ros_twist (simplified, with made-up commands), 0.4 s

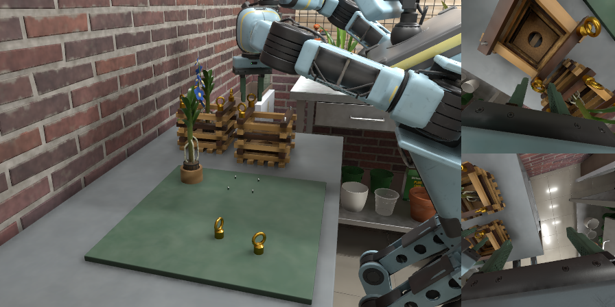R 534 -284 286, 0 0 -100, 0 -100 0, 110. L 531 -63 162, 0 0 -100, 89 45 0, 40. Base. Camera 253 1066 433, 27 -89 -36, -96 -29 0

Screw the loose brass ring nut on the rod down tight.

right_twist: {linear: {x: 0.000, y: 0.000, z: 0.000}, angular: {x: 0.00, y: 0.00, z: 0.00}}
right_gripper: {position: 0.110}
left_twist: {linear: {x: 0.001, y: -0.002, z: -0.001}, angular: {x: 0.00, y: 0.01, z: 2.25}}
left_gripper: {position: 0.026}
cmd_vel: {linear: {x: 0.000, y: 0.000}, angular: {z: 0.000}}
